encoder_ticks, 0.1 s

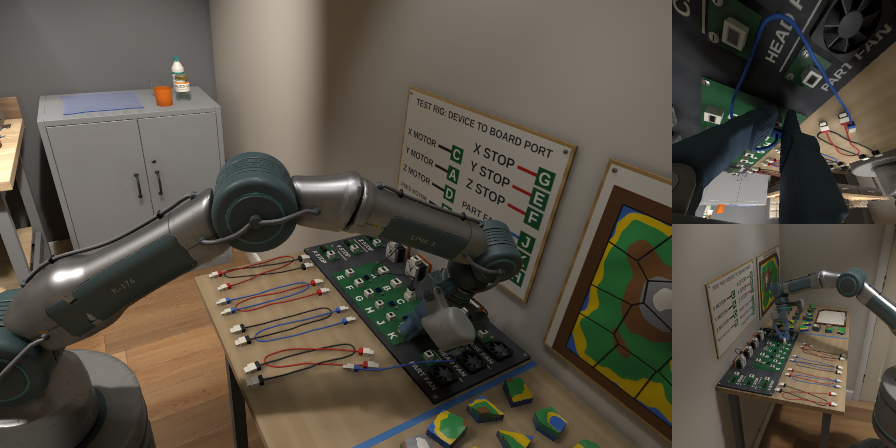R joints -6 52 60 17 89 -124, 647 133 37, -36 26 -89, -78 -61 13, 10. Torso joints 70. Base. Camera 431 -500 628, 9 87 -49, 100 -8 5
1984,2643,2726,2245,3056,633,10,70,0,0,2048

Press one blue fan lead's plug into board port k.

1975,2644,2747,2236,3033,637,0,69,0,0,2048
